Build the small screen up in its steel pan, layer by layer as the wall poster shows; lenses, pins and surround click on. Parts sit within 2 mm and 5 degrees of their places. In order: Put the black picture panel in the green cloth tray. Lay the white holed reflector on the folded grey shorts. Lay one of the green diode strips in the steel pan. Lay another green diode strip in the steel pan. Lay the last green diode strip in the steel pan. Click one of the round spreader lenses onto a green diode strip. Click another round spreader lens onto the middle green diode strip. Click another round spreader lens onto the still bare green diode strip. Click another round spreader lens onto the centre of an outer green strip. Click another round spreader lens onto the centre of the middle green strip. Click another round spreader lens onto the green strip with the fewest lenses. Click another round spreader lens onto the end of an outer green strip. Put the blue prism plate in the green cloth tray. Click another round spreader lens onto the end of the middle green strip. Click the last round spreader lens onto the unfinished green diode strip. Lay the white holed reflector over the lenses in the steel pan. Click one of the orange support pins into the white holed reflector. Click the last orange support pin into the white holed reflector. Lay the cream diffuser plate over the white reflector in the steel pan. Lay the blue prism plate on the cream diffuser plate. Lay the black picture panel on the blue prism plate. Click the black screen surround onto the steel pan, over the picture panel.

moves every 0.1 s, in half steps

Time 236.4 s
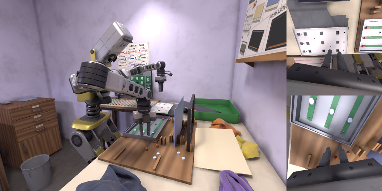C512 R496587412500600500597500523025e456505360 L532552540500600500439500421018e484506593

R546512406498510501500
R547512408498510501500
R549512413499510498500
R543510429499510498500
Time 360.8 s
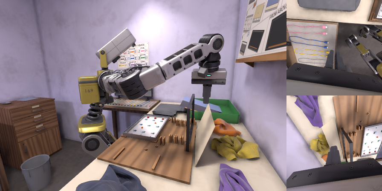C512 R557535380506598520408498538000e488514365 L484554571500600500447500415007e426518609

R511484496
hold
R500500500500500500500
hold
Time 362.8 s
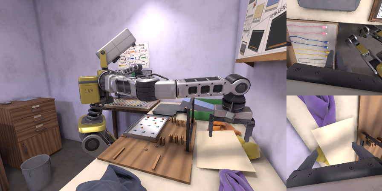C512 R576573371507598519408499538109e501520374 L484554571500600500447500415007e426518609

R538576483
R529558488498500498500
R520538492
R511518494
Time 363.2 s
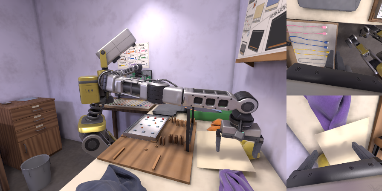C512 R582585369508598519407500538109e511525384 L484554571500600500447500415007e426518609

hold
hold
hold
R500506500
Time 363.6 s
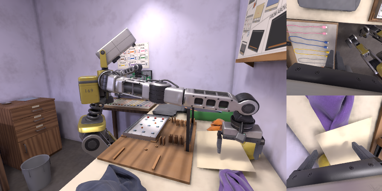C512 R583586368508598519408501538109e512525386 L484554571500600500447500415007e426518609

R500514500
R500524500
R500530500
R500530500
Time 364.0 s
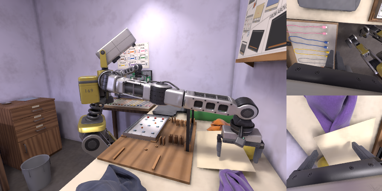C512 R583591368508598519408501538109e513527388 L484554571500600500447500415007e426518609

R500526502
R500518500
R500510500
hold
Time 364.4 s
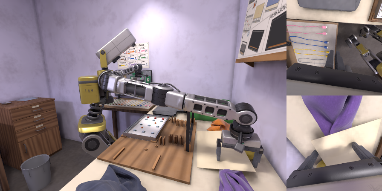C512 R583595368508598519408501538109e515529391 L484554571500600500447500415007e426518609

R496502501
R493500503
R491500502
R491500504502500500500
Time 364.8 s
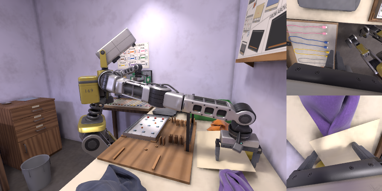C512 R582595369508598518408501538109e511529385 L484554571500600500447500415007e426518609

R489502504
R491502504502500502500
R493502505
R495502505502500502500
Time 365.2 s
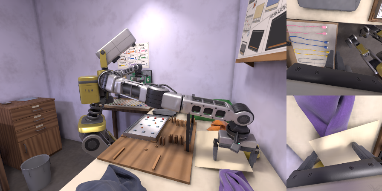C512 R580595370507598519408499538110e509529382 L484554571500600500447500415007e426518609

hold
R498500502
hold
hold
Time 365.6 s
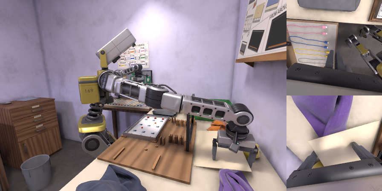C512 R579596370507598520408499538110e508529382 L484554571500600500447500415007e426518609

hold
hold
R498500500
R498500502
R495500503
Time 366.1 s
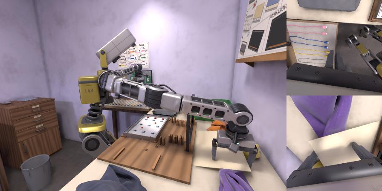C512 R579595370507598520408499538110e508529381 L484554571500600500447500415007e426518609

R493500503
R491500502
R493500503
R495500503
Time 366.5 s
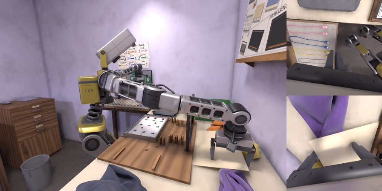C512 R578595371507598520408499538110e506529379 L484554571500600500447500415007e426518609

R494500501
R500500500
hold
hold
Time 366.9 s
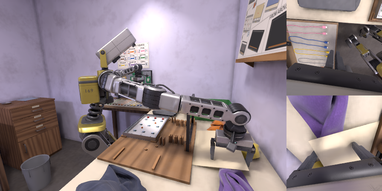C512 R578595371507598520408499538110e506529379 L484554571500600500447500415007e426518609

R498500498
hold
hold
R498500500
R496500499500502502500
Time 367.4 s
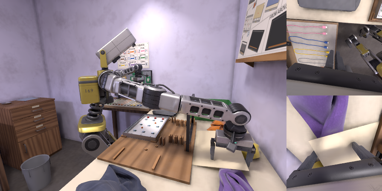C512 R578595371507598520408499538110e506529379 L484554571500600500447500415007e426518609

R494496501
R494492501
R492488500
R491486502
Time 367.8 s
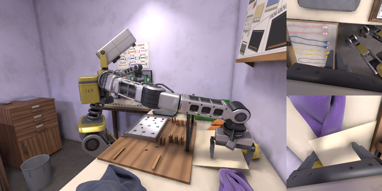C512 R577593371507598520408499539110e505528377 L484554571500600500447500415007e426518609

R489482502
R489480502
R487478502
R485476503
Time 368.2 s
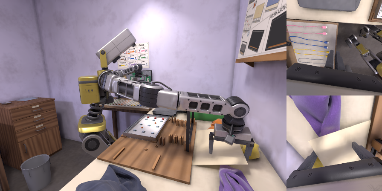C512 R576589372507598520408499539110e502526375 L484554571500600500447500415007e426518609

R485474503
R485476503
R485482503
R487488502
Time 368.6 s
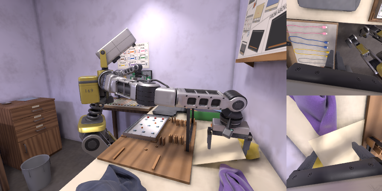C512 R575584373508598520408499539110e500524372 L484554571500600500447500415007e426518609

hold
hold
hold
R492498500
R489490502
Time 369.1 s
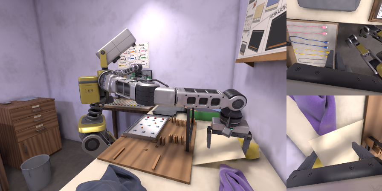C512 R574583373507598520408499539110e499523372 L484554571500600500447500415007e426518609

R483482503
R481474504
R476470505
R476470507499500504490
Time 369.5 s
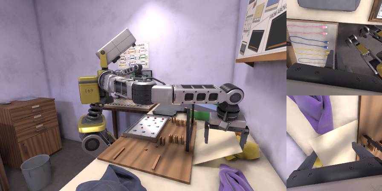C512 R572577374507598520408499539110e496521369 L484554571500600500447500415007e426518609

R474470509
R469472510
R474470509502500502500
R476470509502500502485
